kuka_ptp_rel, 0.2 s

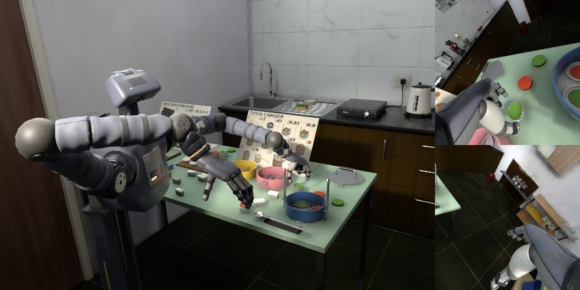R joints -7 130 26 121 104 -56 51, 462 -270 324, 0 0 -100, 100 0 0, 96, tips 15 -12 123, 21 106 124, 4 106 125, -13 107 122, -28 104 102. L joints 75 66 -83 94 51 -63 63, 599 424 64, 0 0 -100, -90 -43 0, 41, tips 15 -8 124, 15 -85 125, 6 -43 75, -10 -40 66, -21 -39 60. Torso joints 631. Base. Camera 696 -1060 764, -28 90 -33, 96 28 -7

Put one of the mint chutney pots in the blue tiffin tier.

L: PTP_REL {A1 -2.13, A2 -0.60, A3 -0.42, A4 -0.95, A5 -1.69, A6 2.05, A7 1.30}
L: GRIP(35.7)
L: SET_thumb({thumb_x -0.1, thumb_y -3.8, thumb_z 0.0})
L: SET_index({index_x 0.0, index_y 4.8, index_z 0.0})
